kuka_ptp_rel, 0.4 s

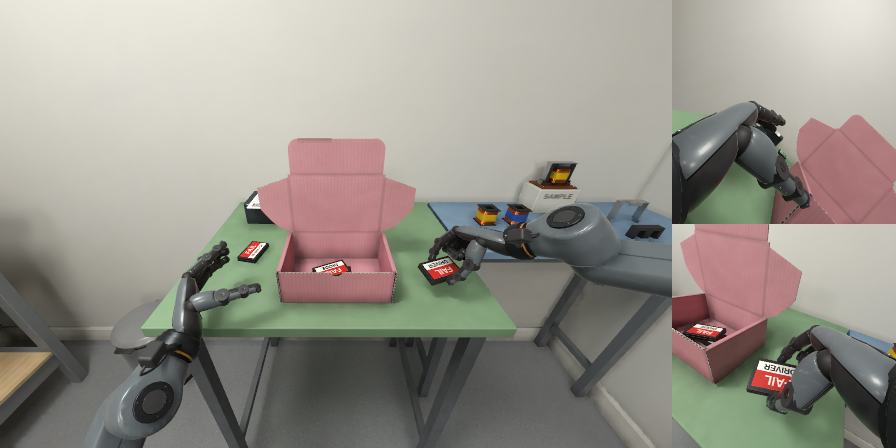R joints -43 124 27 106 -13 22 152, 560 -227 70, 3 48 -88, 97 20 14, 31, tips 16 11 124, 26 73 125, 6 44 69, -13 40 61. L joints -19 13 6 130 -121 12 -138, 510 194 101, 71 -70 10, -66 -71 -25, 96, tips 17 13 122, 29 -106 123, 6 -107 125, -18 -107 121. Torso joints 482. Base. Head 0 30. Camera 140 1 412, 87 1 -50, 1 -100 0

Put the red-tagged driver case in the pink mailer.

R: PTP_REL {A1 1.35, A2 -13.49, A3 -0.46, A4 8.02, A5 5.78, A6 -13.42, A7 -10.19}
R: GRIP(16.7)
R: SET_middle({middle_x 0.0, middle_y 0.0, middle_z -2.9})
R: SET_ring({ring_x -0.1, ring_y 1.0, ring_z -2.9})
L: PTP_REL {A1 -0.05, A2 -0.01, A3 -0.01, A4 0.06, A5 0.00, A6 -0.01, A7 -0.01}
